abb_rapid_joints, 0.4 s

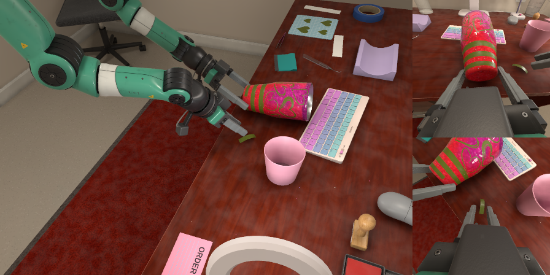R joints -16 14 64 19 -44 -30, 434 -15 53, 48 38 -79, 60 -80 -2, 26. L joints -3 5 51 115 -12 -113, 438 130 36, 85 -23 -48, -19 -97 14, 76. Torso joints 446. Base. Camera 538 -650 675, -21 67 -71, 97 23 -7
T_ROB_R: MoveAbsJ [-16.3,14.2,64.0,19.3,-44.2,-29.7], vmax, fine, tool0;
T_ROB_R: g_MoveTo 25.7;
T_ROB_L: MoveAbsJ [-3.1,4.5,51.1,115.5,-12.0,-113.1], vmax, fine, tool0;
T_ROB_L: g_MoveTo 76.3;
Set_torso [445.8];
Set_base [0.0,0.0,0.0];

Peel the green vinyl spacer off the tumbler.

T_ROB_R: MoveAbsJ [-15.9,14.9,59.9,20.9,-40.8,-33.6], vmax, fine, tool0;
T_ROB_L: MoveAbsJ [-3.1,4.6,51.1,115.5,-12.0,-113.2], vmax, fine, tool0;
T_ROB_L: g_MoveTo 66.6;
Set_base [0.0,-0.1,0.0];
